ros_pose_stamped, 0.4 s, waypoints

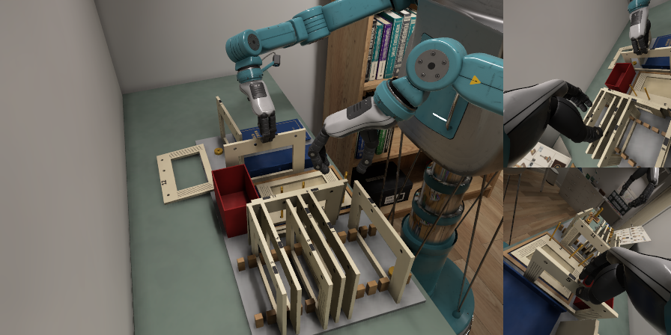R 522 -104 168, 0 0 -100, 1 100 0, 15, tips 15 32 124, 24 62 126, 6 61 125. L 482 229 311, 0 0 -100, -90 43 0, 45, tips 15 -17 125, 24 -77 126, 7 -77 126. Base. Camera 756 698 748, -18 -75 -64, -96 28 -5
right_pose: {position: {x: 0.5224, y: -0.1039, z: 0.1677}, orientation: {x: 0.004, y: 1.000, z: 0.001, w: 0.001}}
right_gripper: {position: 0.0147}
right_thumb: {thumb_x: 0.0146, thumb_y: 0.0320, thumb_z: 0.1243}
right_index: {index_x: 0.0238, index_y: 0.0620, index_z: 0.1257}
right_middle: {middle_x: 0.0060, middle_y: 0.0613, middle_z: 0.1249}
left_pose: {position: {x: 0.4819, y: 0.2294, z: 0.3114}, orientation: {x: 0.534, y: -0.845, z: 0.000, w: 0.001}}
left_gripper: {position: 0.0451}
left_thumb: {thumb_x: 0.0153, thumb_y: -0.0166, thumb_z: 0.1247}
left_index: {index_x: 0.0236, index_y: -0.0767, index_z: 0.1256}
left_middle: {middle_x: 0.0066, middle_y: -0.0767, middle_z: 0.1256}
base: {forward: 0.0000, left: 0.0000, turn_left: 0.000}

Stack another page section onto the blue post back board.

right_pose: {position: {x: 0.5243, y: -0.1083, z: 0.2026}, orientation: {x: 0.027, y: 1.000, z: 0.001, w: 0.001}}
right_thumb: {thumb_x: 0.0148, thumb_y: 0.0317, thumb_z: 0.1240}
right_index: {index_x: 0.0243, index_y: 0.0627, index_z: 0.1250}
right_middle: {middle_x: 0.0060, middle_y: 0.0623, middle_z: 0.1249}
left_gripper: {position: 0.0458}
left_thumb: {thumb_x: 0.0155, thumb_y: -0.0169, thumb_z: 0.1247}
left_index: {index_x: 0.0235, index_y: -0.0766, index_z: 0.1256}
